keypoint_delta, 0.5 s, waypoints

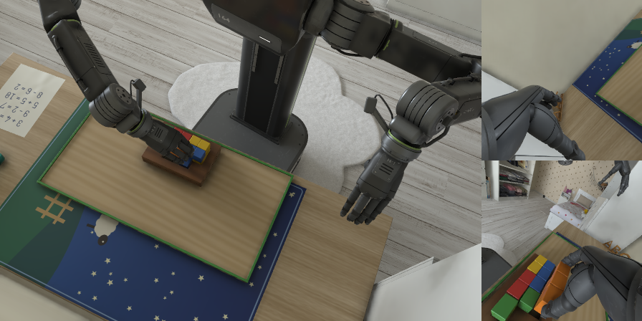R -99 883 474, 11 97 20, 91 -2 -41, 74, tips 12 -3 104, 17 85 106, 3 83 105, -11 79 102, -23 80 90. L 269 697 283, 0 100 0, 53 0 85, 81, tips 13 10 103, 18 -89 104, 3 -90 105, -11 -90 102, -24 -88 86. Base. Camera 1006, 6 90 44, 100 -7 0

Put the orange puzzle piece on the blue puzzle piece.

R500515500513499494487499506t501508501i500496501m500496500r500500500l500500500 L500500500500500500500500500 B500500500
